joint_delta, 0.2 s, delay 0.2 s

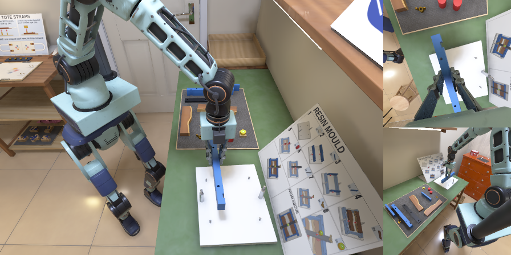R joints -2 37 15 99 -13 46 72, 529 125 148, 1 0 -100, 74 68 1, 20. Torso joints 405. Base. Camera 765 -234 709, -49 52 -70, 76 65 -4

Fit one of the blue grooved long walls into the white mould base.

R550554477486491457438490
